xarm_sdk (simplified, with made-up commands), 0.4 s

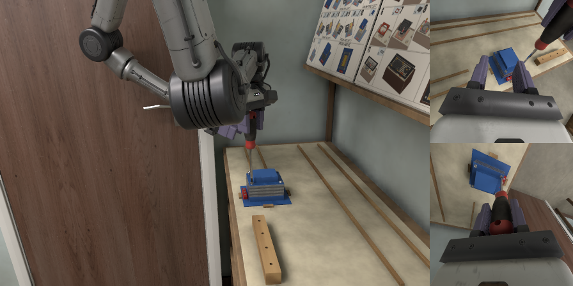R 258 94 233, 0 0 -100, -90 -43 0, 33. L 242 215 186, 75 -55 -36, -59 -81 0, 45. Base. Camera 70 -701 489, 11 93 -34, 99 -14 -5
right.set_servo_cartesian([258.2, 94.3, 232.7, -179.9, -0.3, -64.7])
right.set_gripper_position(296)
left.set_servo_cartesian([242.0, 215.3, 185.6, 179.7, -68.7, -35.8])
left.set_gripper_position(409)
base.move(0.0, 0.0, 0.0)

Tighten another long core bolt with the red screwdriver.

right.set_servo_cartesian([258.2, 94.3, 231.7, -179.9, 0.1, -71.9])
right.set_gripper_position(0)
left.set_servo_cartesian([242.2, 215.0, 185.6, 179.7, -68.7, -35.7])
base.move(0.0, 0.1, 0.0)
